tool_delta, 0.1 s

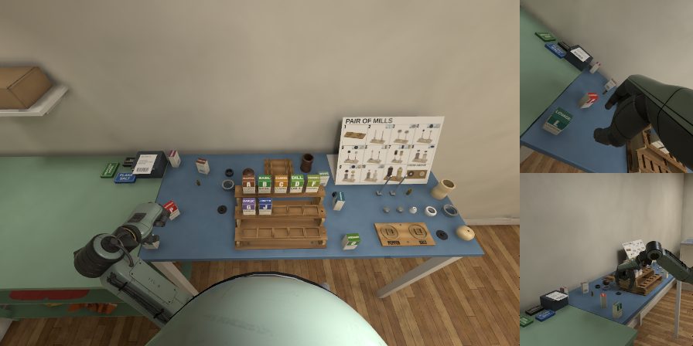R -333 685 340, 9 98 19, 3 -20 98, 31, tips 20 21 148, 20 91 150, 8 52 89, -13 48 79. Base. Head 5 50. Camera 837, 0 77 64, 100 0 0

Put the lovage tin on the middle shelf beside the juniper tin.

R546495511500507500501t500500500i500500500m500500499r500500500 B500500500
